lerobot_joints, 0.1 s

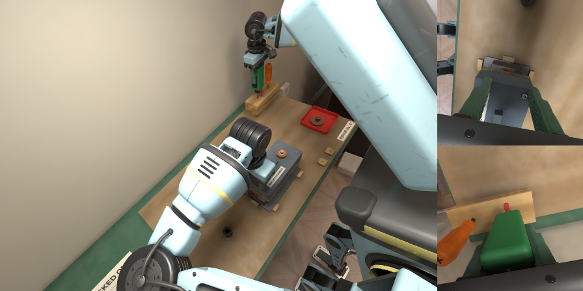R joints 121 30 -91 53 -87 95 -157, 653 -300 191, 0 0 -100, 0 100 0, 42. L joints 113 33 -81 123 93 -98 -1, 386 105 167, 0 0 -100, 100 0 0, 52. Torso joints 424. Base. Camera 209 320 706, 51 -37 -78, -74 -65 -17
{"right_j1.pos": 121.2, "right_j2.pos": 29.9, "right_j3.pos": -91.2, "right_j4.pos": 52.8, "right_j5.pos": -86.7, "right_j6.pos": 95.1, "right_j7.pos": -156.8, "right_grip.pos": 38, "left_j1.pos": 112.9, "left_j2.pos": 33.3, "left_j3.pos": -80.9, "left_j4.pos": 122.8, "left_j5.pos": 92.7, "left_j6.pos": -97.6, "left_j7.pos": -0.6, "left_grip.pos": 47, "t1.pos": 424.4, "forward.pos": 0.0, "left.pos": 0.0, "turn_left.pos": 0.0}

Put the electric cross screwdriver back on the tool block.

{"right_j1.pos": 120.7, "right_j2.pos": 30.2, "right_j3.pos": -91.2, "right_j4.pos": 53.3, "right_j5.pos": -86.8, "right_j6.pos": 94.6, "right_j7.pos": -156.6, "right_grip.pos": 29, "left_j1.pos": 110.3, "left_j2.pos": 42.5, "left_j3.pos": -81.1, "left_j4.pos": 126.3, "left_j5.pos": 90.6, "left_j6.pos": -96.9, "left_j7.pos": -6.5, "left_grip.pos": 47, "t1.pos": 424.5, "forward.pos": -0.1, "left.pos": 0.0, "turn_left.pos": 0.0}
